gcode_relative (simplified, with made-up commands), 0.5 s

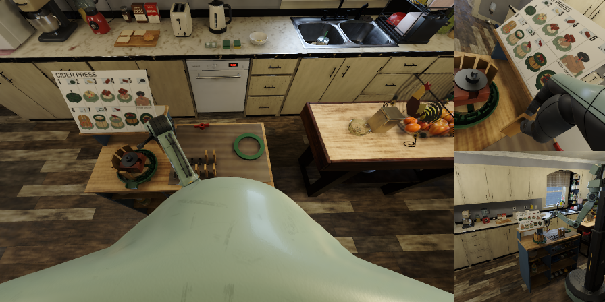R 555 353 1039, 3 3 -100, 76 65 4, 0, tips 20 43 148, 22 67 150, 8 54 76, -14 52 67. Base. Camera 97 2 1743, 50 1 -87, 3 -100 0

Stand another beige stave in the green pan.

G91 G1 X7.7 Y77.4 Z25.4 A-0.2 B-0.1 C-20.2 S0.0
